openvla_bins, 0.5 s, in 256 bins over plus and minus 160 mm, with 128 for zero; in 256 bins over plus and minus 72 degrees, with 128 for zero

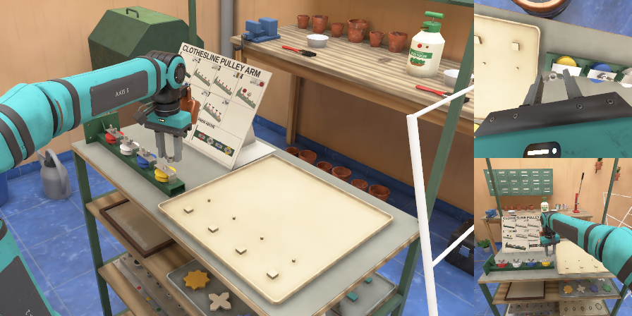R -172 -9 1134, -1 87 49, -90 -22 37, 39. Camera 667, 2 -87 -49

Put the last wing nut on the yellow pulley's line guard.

115 129 148 128 117 121 65
